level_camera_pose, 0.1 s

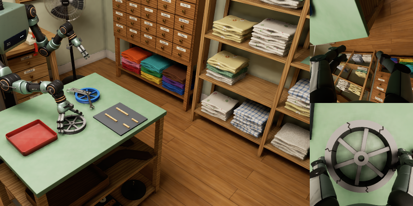R -438 1073 1350, 33 93 -18, -49 0 -87, 126, tips 0 -87 138, 12 86 139, -12 86 139. L -473 950 2005, 54 84 -12, -33 34 88, 73, tips 0 45 146, 12 -44 146, -12 -45 146. Base. Camera 1087, 2 56 83, 100 -4 0
R390768587533593482451500413126t500500500i500500500m500500500 L382738751554584488467534588073t500500500i500500500m500500500 B500500500

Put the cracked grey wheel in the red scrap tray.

R390767587532593482451500413126t500516507i500486506m500490505
